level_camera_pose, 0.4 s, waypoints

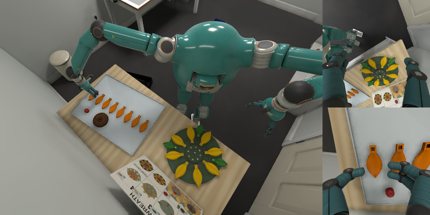R -537 891 543, -1 100 0, 85 1 -53, 46, tips 0 -32 129, 12 31 130, -12 31 131. L 409 652 240, 1 100 0, 24 0 -97, 126, tips 0 75 145, 12 -74 147, -12 -74 147. Base. Camera 1711, -4 90 43, 100 5 0
R366723386499600500585501447046t500500500i500500500m500500500 L602663310501600500524500403126t500500500i500500500m500500500 B500500500

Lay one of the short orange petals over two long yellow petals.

R365729386499600500585501447046t500499500i500499500
